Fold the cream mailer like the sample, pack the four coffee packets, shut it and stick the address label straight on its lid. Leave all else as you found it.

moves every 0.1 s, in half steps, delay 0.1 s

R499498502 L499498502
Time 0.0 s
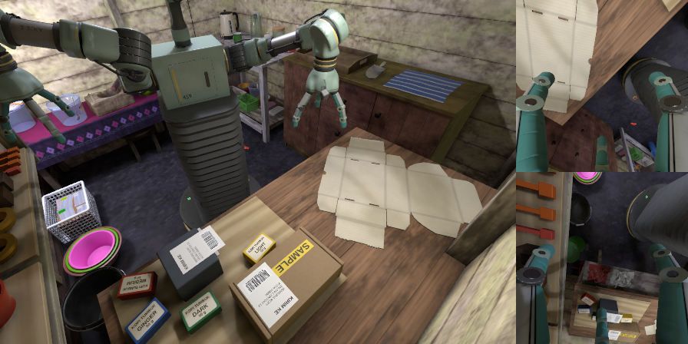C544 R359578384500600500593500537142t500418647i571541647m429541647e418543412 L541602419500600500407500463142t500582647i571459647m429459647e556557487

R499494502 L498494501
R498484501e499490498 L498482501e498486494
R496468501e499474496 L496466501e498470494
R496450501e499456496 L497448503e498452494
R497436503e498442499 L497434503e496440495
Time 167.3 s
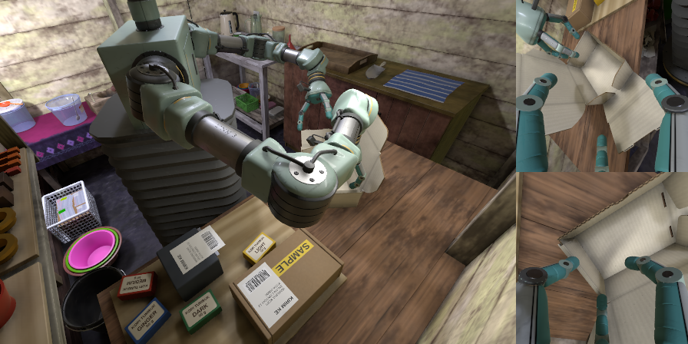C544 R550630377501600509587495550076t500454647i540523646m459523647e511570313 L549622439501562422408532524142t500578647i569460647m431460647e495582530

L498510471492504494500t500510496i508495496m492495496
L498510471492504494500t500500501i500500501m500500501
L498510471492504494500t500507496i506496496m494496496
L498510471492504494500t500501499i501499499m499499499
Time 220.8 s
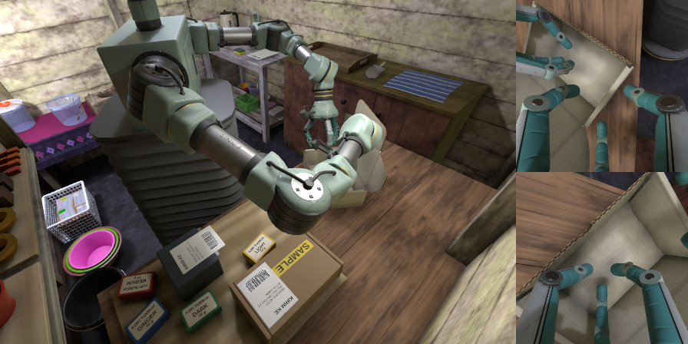C544 R550643388491596527590496543034t500475647i522512646m479512646e511581318 L550632422503593464410518539074t500545647i539478646m461478647e514561502

R491500492481454478500t500497500 L497488488545500503500
R493500496481454478500t500496500i504502500m496502500 L499488488542500502500
R494500500481456478500t500497500m497502500 L498490486530500502500
R493500504481456478500t500496500i504502500m496502500 L499490484517500501500
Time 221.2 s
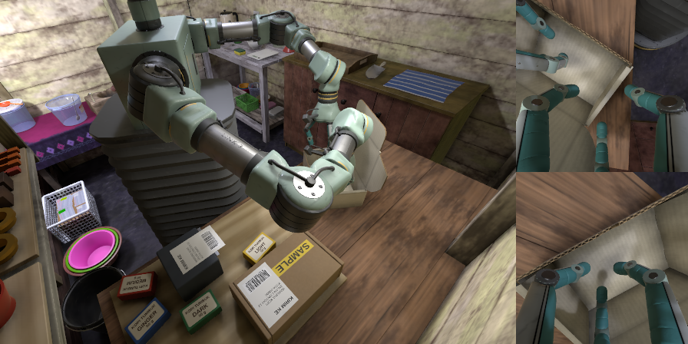C544 R549643387497599516576492564042t500471647i525514646m475514646e512581319 L550631421501599486409507542076t500546647i540477646m461477647e517553487

R493502504481456478500m497502500 L499494484
R492502507481454478500t500496500i503502500m497502500 L499494482
R492502507481454478500m497502500 L499496482
R491502505482458480500m498501500 L499496482
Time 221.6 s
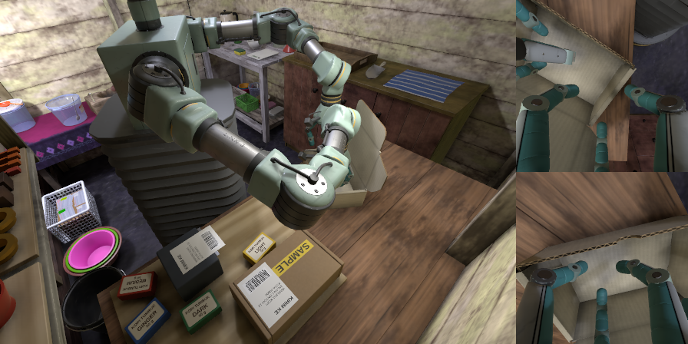C544 R549644387506600506557491582051t500466647i529516646m471517646e513582321 L550630418501600491409504542076t500546647i540477646m460477647e517552482

R493500504487470485500i501501500 L498496486
hold
hold
hold
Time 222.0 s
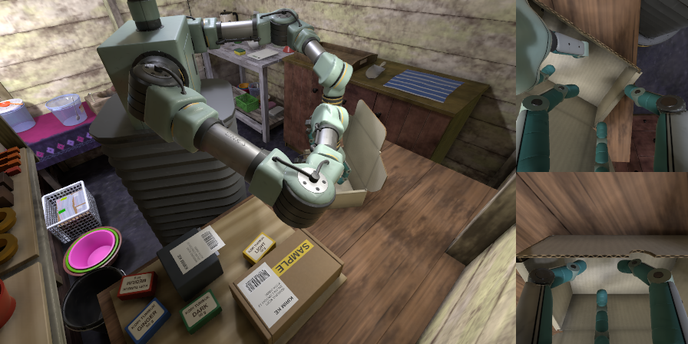C544 R548645387514599501542493590053t500465647i530517646m470517646e513583322 L550630416501600491409504542076t500546647i540477646m460477647e517552481

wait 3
L497498503
hold
hold
R496514501 L501506502
R496530501499502498500t500499500i501501500m499501500 L501514502499502498500
R496544501 L501520502
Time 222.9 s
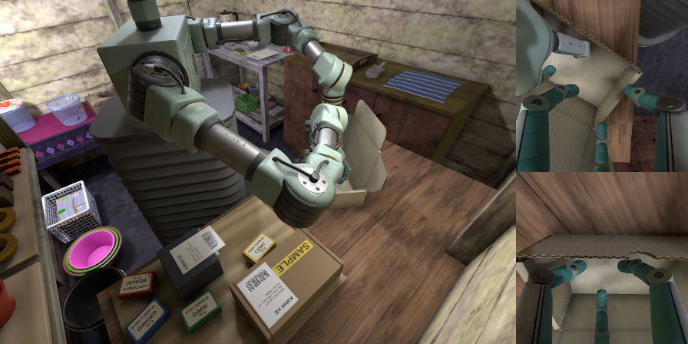C544 R548645387514599501542493590053t500465647i530517646m470517646e513584322 L551630416501600491409504542076t500546647i540477646m460477647e517553481

R498542501t500499500 L498522501
R498528501500502500500 L498520501
R498520501 L498520501
L501526502t500501500
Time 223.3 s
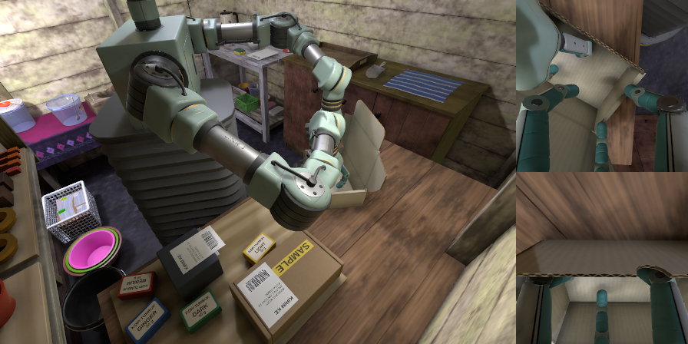C544 R548650387515599501543493590055t500465646i531518646m469518646e512586322 L551633416502600491410505543075t500545646i540477646m460476647e517555480

Rt500499501i500500501 L501532502m499501500
L501538502
Rt500501500i498499500m503498499 L499542502t500501501m499501501
Rt500505499i494496499m508496498 L499544502
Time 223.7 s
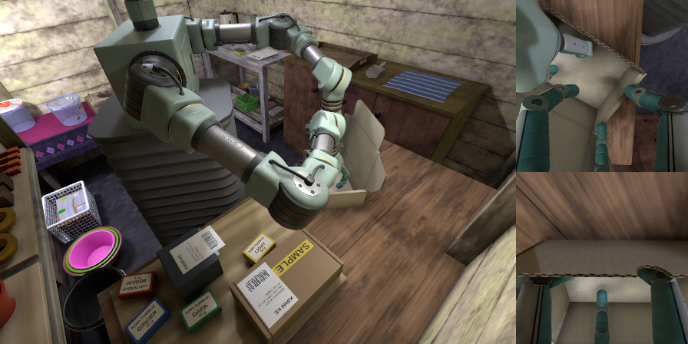C544 R548650387514599501543493590055t500465646i531518645m469518646e512586323 L551633415501600492410505543076t500546646i540477646m460477645e517555479

Rt500506499i493495499m509495498
hold
Rt500504500i497497500m501499500 Lt500500502m499500502
Rt500501501i500499501m498501501
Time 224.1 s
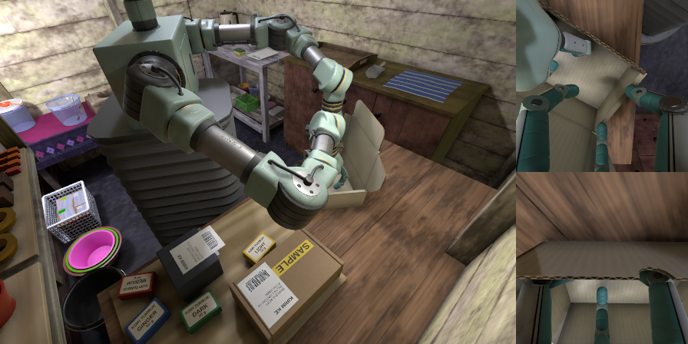C544 R548650386514599500543494590043t500467645i525515644m477513644e513586323 L551633415501600494410504543076t500547645i540477646m460477645e517556478

R499516504t500500501i502501501m496502501 L497542505m499500503
Ri503501501m496502501
Rt500499502i504502502m496502501 Lt500500502
Lt500500503m499500503
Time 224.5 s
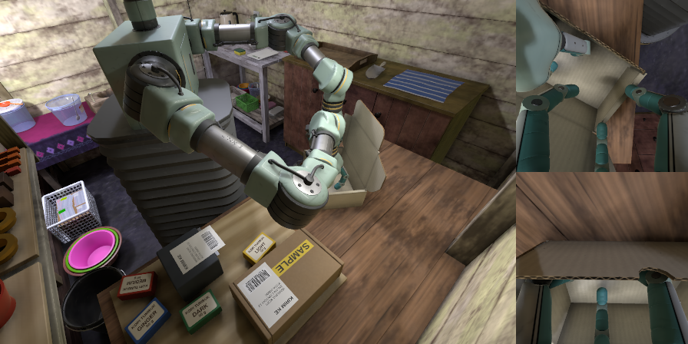C544 R548650387514599500543494590046t500467645i525515644m473516646e513586323 L551633415501600494410504543076t500546646i540477646m460477646e517555477

Ri505502502m497502501
Rt500498501 L497534505
L497516505
Ri505503502 L497498505m498500502
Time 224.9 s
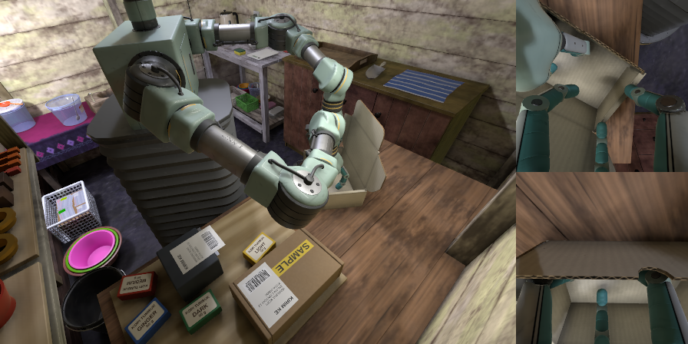C544 R548650387514599500544494590048t500466645i525514645m470517647e513586323 L551633415501600494410503543076t500546647i540477646m460477647e517555478

L499480502t500501501
L499472502
L499474502496500499500t500501499
Lm500500499
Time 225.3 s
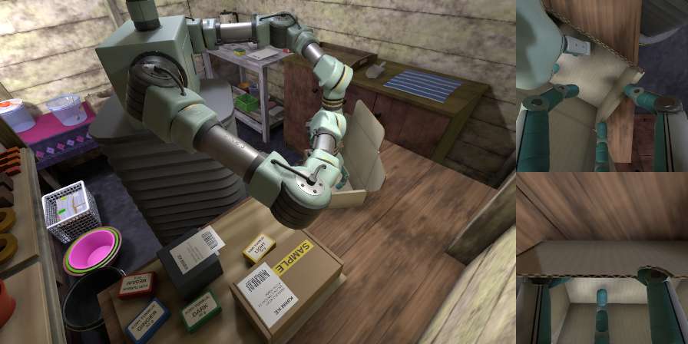C544 R548650387513599500544495590049t500465645i525513645m470517647e513586323 L551630416501600492410505543077t500546648i540477646m459477648e517553480

L496492501t500500498m501500498
hold
hold
hold
hold
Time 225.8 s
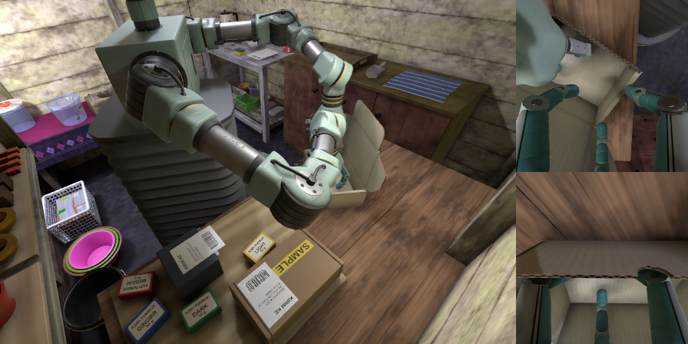C544 R548650387513599500544494590049t500466645i525513645m470517647e513586323 L551629416501600491410505543076t500546646i540477646m460477647e517552480

L501500502
L502500501
hold
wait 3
L495458518500510487500t500498500i497502500m503502500
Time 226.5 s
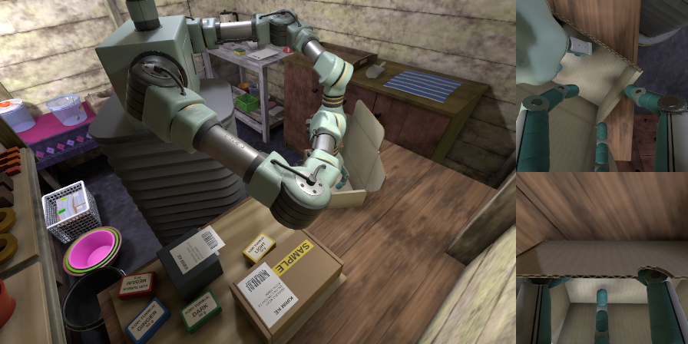C544 R548650387513599500544494590049t500466645i525514645m470517647e513586323 L551629416501600491410505543076t500546646i540477646m460477647e517553480

L492416536501522475500t500492499i490506498m511506498e492428557
L490376551499530463500t500495500i496502500m504502500e485398582
L488364558498534459500t500496500i495503500m505503500
L487364556498534459500t500488498i486508497m513508497
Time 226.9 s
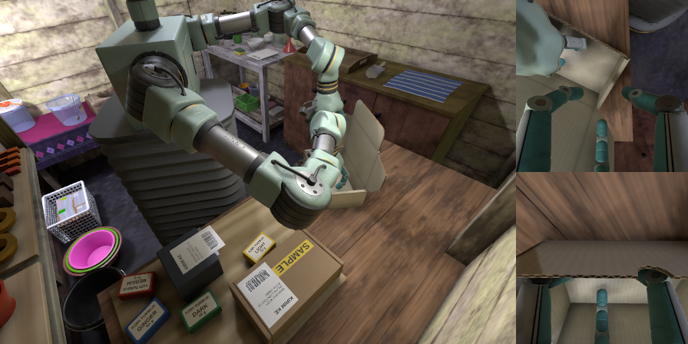C544 R548650387513599500544494590049t500466645i525514645m470517647e513586323 L550615422516598490418518554064t500541646i534480646m466480646e515540491

L492368550500536458500t500496501i496502501m504502501
L502378535501534460500t500500501i501500501m500500501
L517392514501534460500t500497500i497502500m504502500
L537414483501534460500t500497500i500500501m500500501
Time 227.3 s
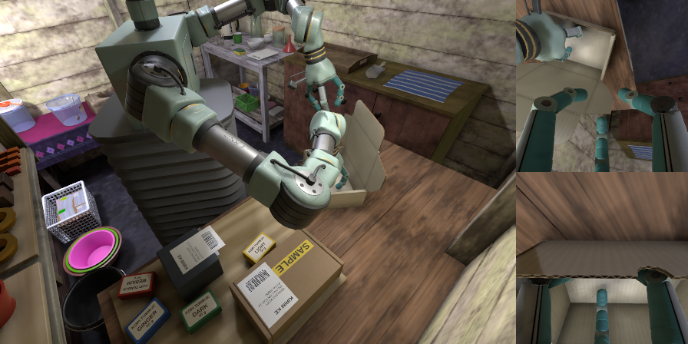C544 R548650387513599500544494590049t500466645i525514645m470517647e513586323 L551595428535593486436535568052t500536647i529483646m471483646e510528502

L554432457500536458500t500495499i494503499m506503499
L569448436500536458500t500498501i499500501m500500501
L575460428500534458500t500496499i494503498m506503498
L564484441502524464500t500488496i485509494m515509494
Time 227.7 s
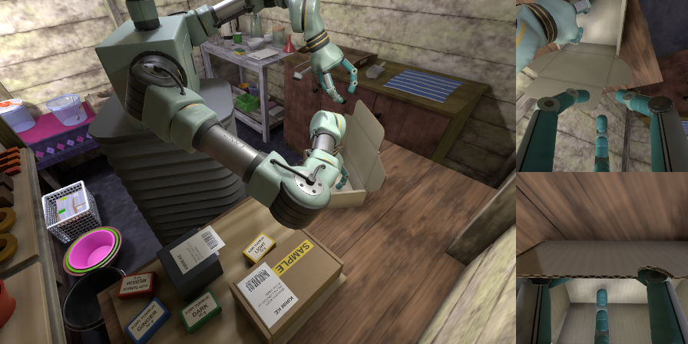C544 R548650387513599500544494590049t500466645i525514645m470517647e513586323 L561585420551583478459546579043t500531646i525485646m475485646e511528500

L546510459501514468500t500496500i498501500m502501500
L529532477501504475500t500497500i497502500m503502500
L519542486501500481500t500494499i493504498m507504498
L512546490499500488500t500502501i502499501m498499501
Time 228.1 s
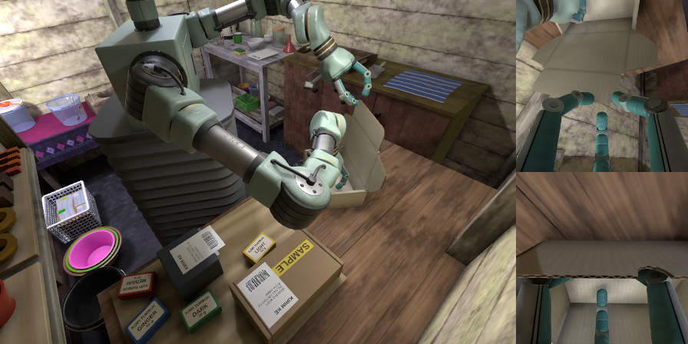C544 R548650387513599500544494590049t500466645i525514645m470517647e513586323 L567588414562575475471551581026t500523645i517490644m483490644e513534496

L506542492t500496499i495503498m506503498
L500532494499500496500t500502502i503498503m494497503
Lt500499501i500500502m496498502
L498508499501500496500t500499502i501500503
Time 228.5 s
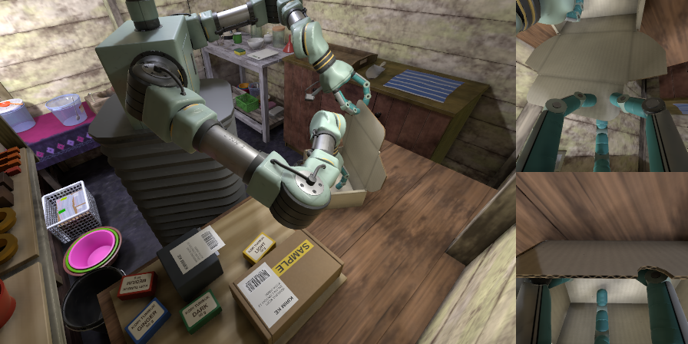C544 R548650387513599500544494590049t500466645i525514645m470517647e513586323 L568593413564573475473552581026t500523646i517490645m481489646e514539495

L496500501501500496500t500497501i498501501
L496500501501500496500t500496500i497502500
L496498501501500496500t500495500i496503500
L496498501501500496500t500495500i496502500
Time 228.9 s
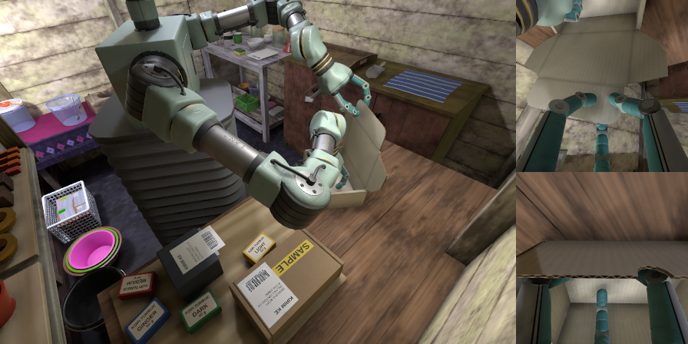C544 R548650387513599500544494590049t500466645i525514645m470517647e513586323 L568594413566571476474552581023t500518646i514492646m479488646e514539495

L496500501501500496500t500496500i496502500
L496500501499500496500t500495500i496502500
L496500501499500496500t500495500i496502500
L496498501499500496500t500495500i496503500
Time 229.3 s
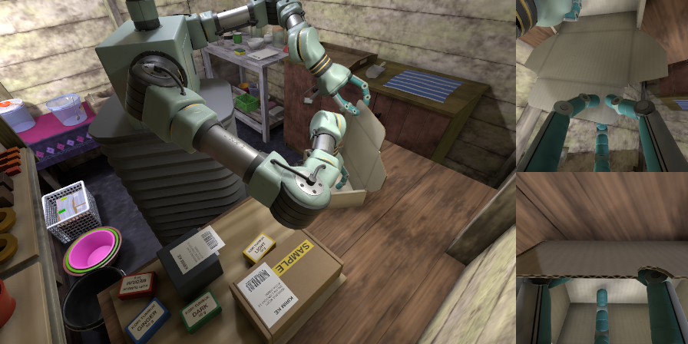C544 R548650387513599500544494590049t500466645i525514645m470517647e513586323 L567594412567570475475553581016t500513647i510494647m479488647e515540495

L496500501500500494500t500495500i495503500
L494502502502500485500t500495500i495503500
L490504501503500474500t500495500
L485508500502500466500t500496498i494503497m506503498
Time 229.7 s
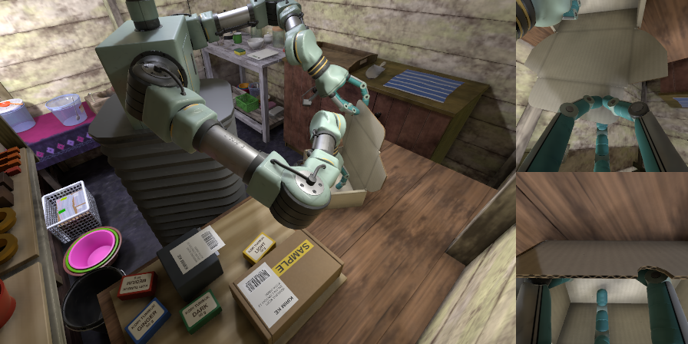C544 R548650387513599500544494590049t500466645i525514645m470517647e513586323 L567594413571566476478553582012t500508647i506496648m477487647e515541495

L484512501501500462500t500487492i483510487m519511491
L481516499501500462500t500479485i474516476m530517482
L481520499501500462500t500476483i473518473m532519478
L484526501502500466500t500478485i474518475m530517480
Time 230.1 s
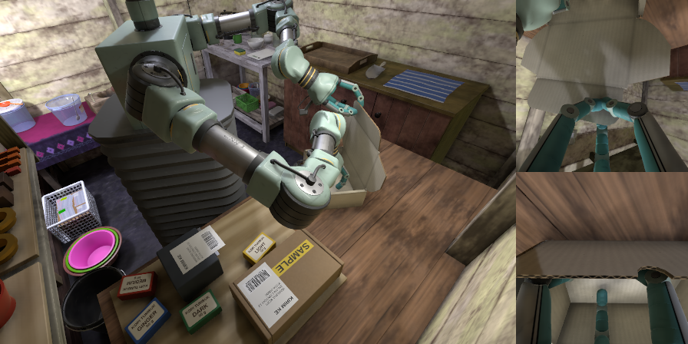C544 R548650387514599500544494590049t500466645i525514645m470517647e513586323 L564595412583550477489556582005t500505645i502496645m480489646e516547494

L488532501502500470500
L496538501501500477500
L502542501501500481500i476518477
L513544502500500485500t500480486
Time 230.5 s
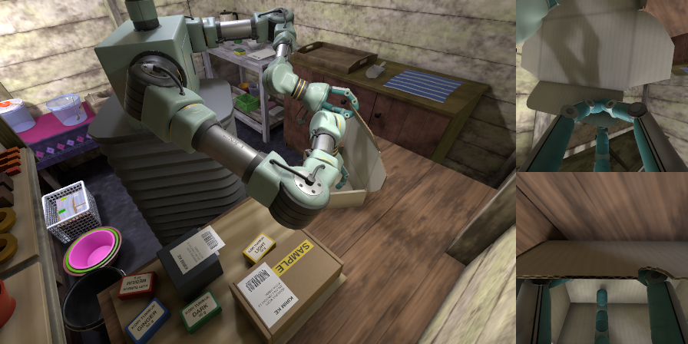C544 R548650387514599500544494590049t500466645i525514645m470517647e513586323 L563599412590537477498556583003t500505645i501495644m484491644e516556493

L521542502500500487500m525515483e500536492
L530538504501498489500i475518476m522513484
L534538502501498489500m521513485
L538540503502498491500t500482487i478516479m518511488
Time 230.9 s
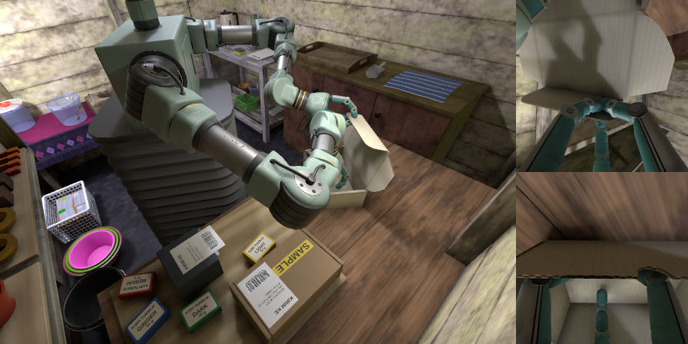C544 R548650387514599500544494590049t500466645i525514645m470517647e513586323 L566604412592531477502556583000t500505645i501495645m488492642e516561491

L538540503500500494500t500489492i485512487m511507494
L530530504501500496500t500495496i492507494m503503499
Lt500502500i500501500m495498503
L507512502t500502500i501500500m495498503
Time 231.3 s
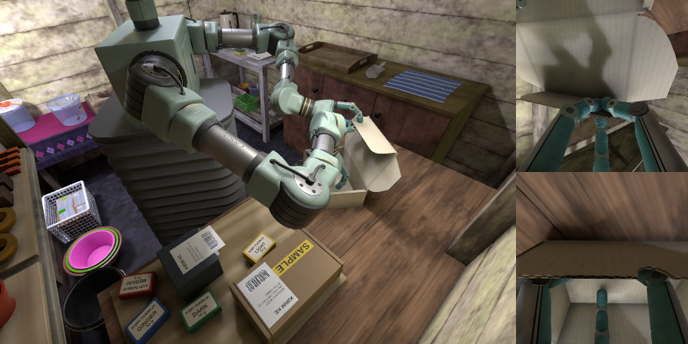C544 R548650387513599500544494590049t500466645i525514645m470517647e513586323 L571608413594527477504555583003t500507645i502496645m486491643e516564491

hold
hold
Lt500495497i495504496m506504497
Lt500486492i484510487m519511490
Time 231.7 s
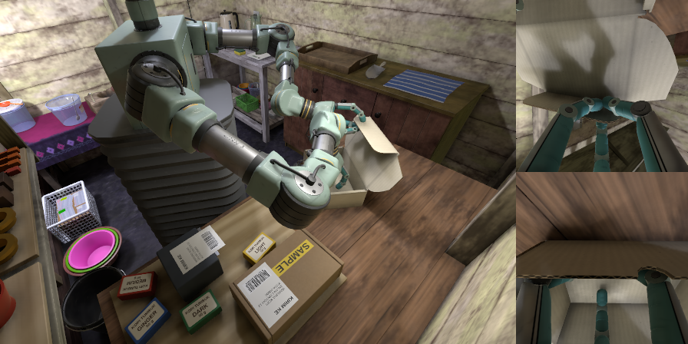C544 R548650387513599500544494590049t500466645i525514645m470517647e513586323 L571609413594527477505555583008t500508645i503495645m481489646e516565490

Lt500479486i475515477m528517481
L501502502501500504500t500485490i481513484m521513487
L492488502499500517500t500492493i488508489m516510491
L484472503499500532500t500505500i503499499m507505499e503436512
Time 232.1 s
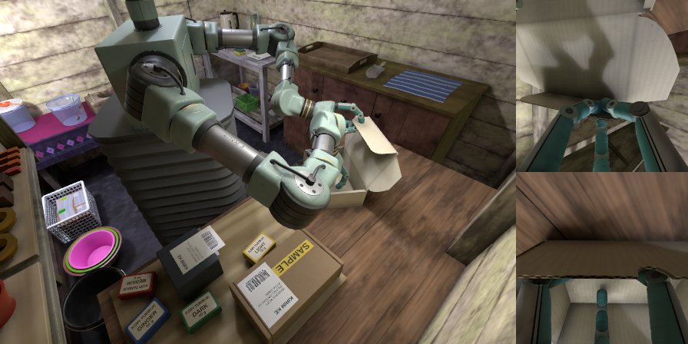C544 R548650387513599500544494590049t500466645i525514645m470517647e513586323 L571608413593528477504555583002t500505643i500495643m486491643e516564491

Re494514500 L476458503497500545500t500514503i514492504m501501503e502410514
L473452502498500551500t500516503i518490504m497500503
L473454502498500549500t500514503i520490505m494498503
L476456503498500542500t500507501i511496502m494498502
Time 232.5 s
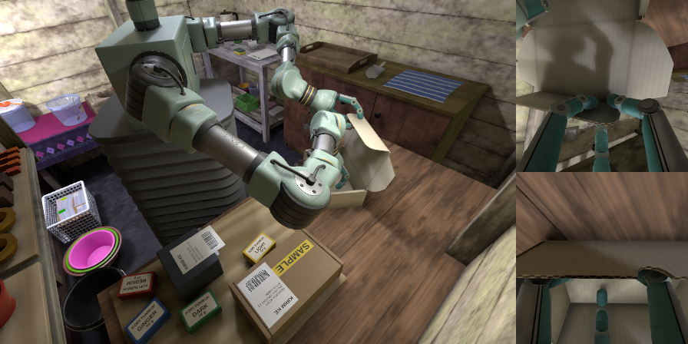C544 R548650387513599500544494590049t500466645i525514645m470517647e513586323 L567603413584549477491556582024t500522646i516487647m484491646e516550493

L475458505497500538500t500506500i506498500m494497500
L473460508498500534500t500504500i503499499m495497499
L467458510498500528500t500505500i504498499m495497499
L460458514499500519500m496497500
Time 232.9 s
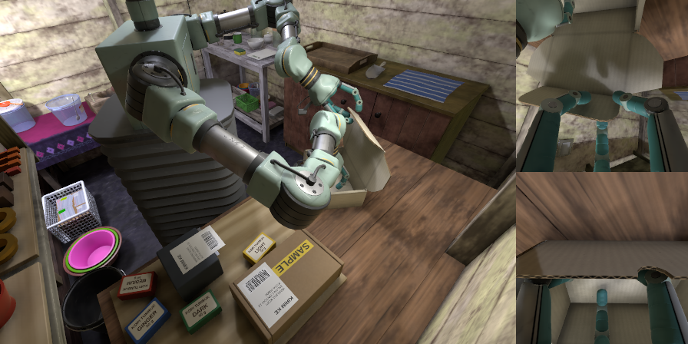C544 R548650387513599500544494590049t500466645i525514645m470517647e513586323 L563597414573564476480554582038t500528646i523485647m478488646e514539495

L453454516500500513500t500505500i505498500m494496500
L447454518498500509500
L458464514500500506500m497498500
Li501500500
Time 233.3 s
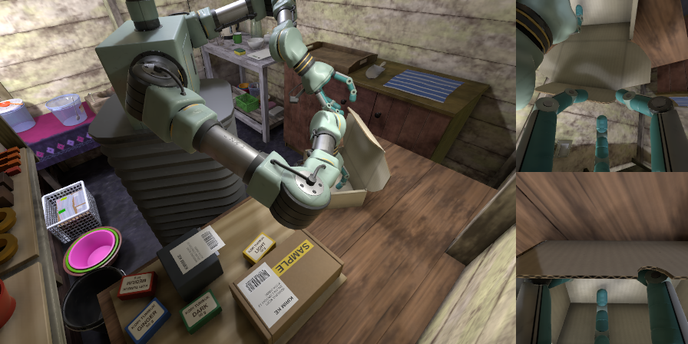C544 R548650387513599500544494590049t500466645i525514645m470517647e513586323 L555590416569568475477553581048t500532646i527483647m473484646e512531498

L491490505i500501500
hold
hold
hold
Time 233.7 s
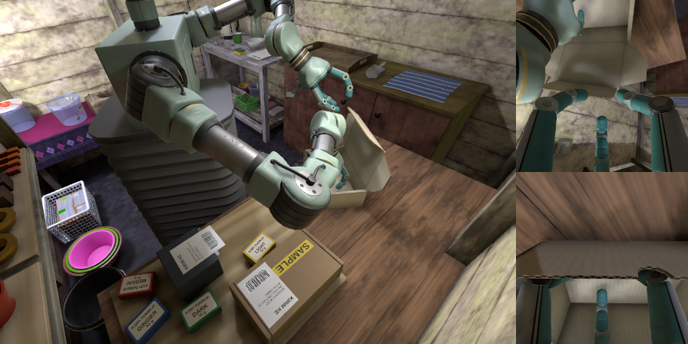C544 R548650387513599500544494590049t500466645i525514645m470517647e513586323 L554589416569569475476553581048t500533646i528484647m472484646e512530498

L496500516504506505500t500503500i503498500m497498500
L495500531507512510500t500505500i504497500m495498500
L494500543508516514500t500506500i506497500m494497500
L494500550511520516500i504498500m496498500
L494500552511520516500t500506500i506497500m494496500
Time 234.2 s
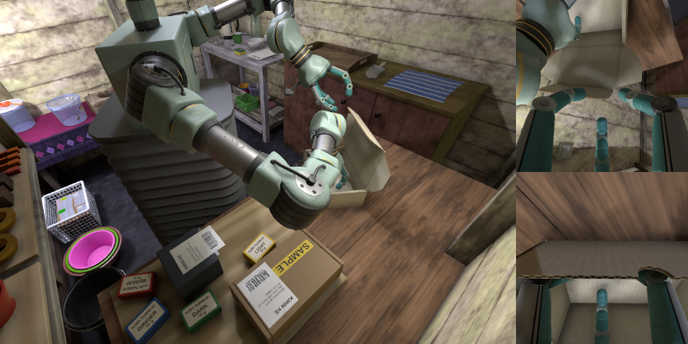C544 R548650387513599500544494590049t500466645i525514645m470517647e513586323 L553589420564573474478549584059t500538646i532481647m468482647e510529505

L494500552511520516500t500504500i504498500m496498500
L496500549511520516500t500507500i507496500m493496500
L496500549511520516500t500504500i504498500m497498500
L496502549511520516500t500507500i507496500m493496500
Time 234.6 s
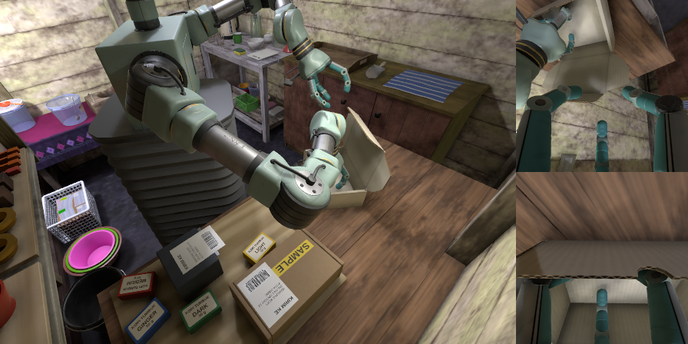C544 R548650387513599500544494590049t500466645i525514645m470517647e513586323 L552590428554579472484542589072t500544646i538478647m462478647e506528513

L496502549511520516500t500504500i503498500m497498500
L498506549511520516500t500508500i507496500m493496500
L501508546511520516500t500503500i503498500m497498500
L506514542511520517500t500508500i507496500m493496500
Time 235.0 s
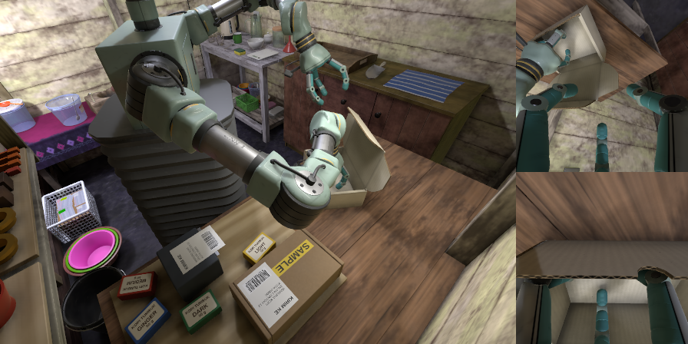C544 R548650387513599500544494590049t500466645i525514645m470517647e513586323 L551591436544585471491536593085t500551646i544475647m456475647e504529519

L511518538511520517500t500503500i503498500m497498500
L515522537511520517500t500509500i508495500m492495500
L517524537511520516500t500503500i503498500m497498500
L517524537511520516500t500509500i508496500m492496500
